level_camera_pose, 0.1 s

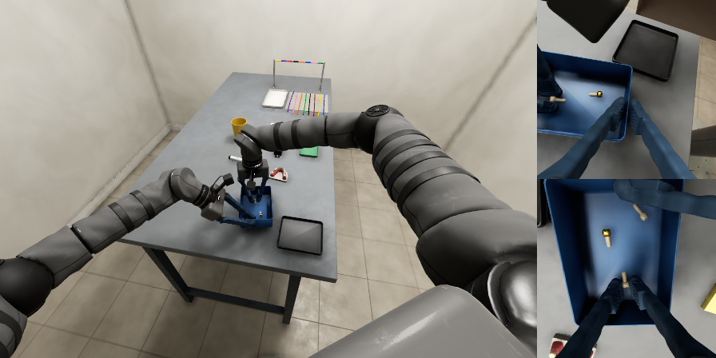R -51 614 534, 0 100 0, -99 0 -17, 9. L -58 588 413, 72 69 2, 3 0 -100, 1. Camera 630, 0 70 72, 100 0 0
R487653384500600500401500483009 L485647353572569502503500400001

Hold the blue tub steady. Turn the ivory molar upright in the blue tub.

R487649384500600500400500493009 L485647353572569502503500400000
